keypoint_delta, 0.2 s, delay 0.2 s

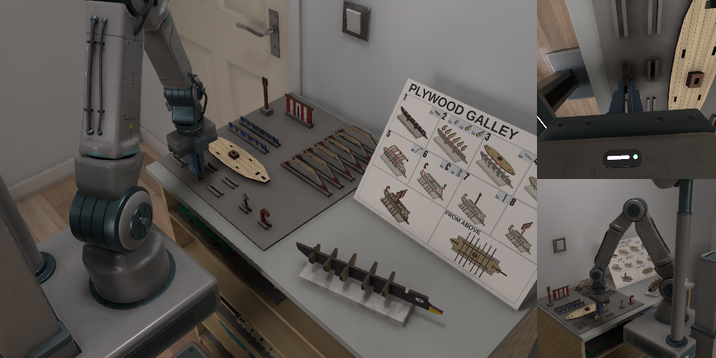R -215 797 988, 0 100 0, 76 0 65, 5. Base. Camera 840, -3 65 76, 100 5 0

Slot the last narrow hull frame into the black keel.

R521468485503500504496500497 B500500500
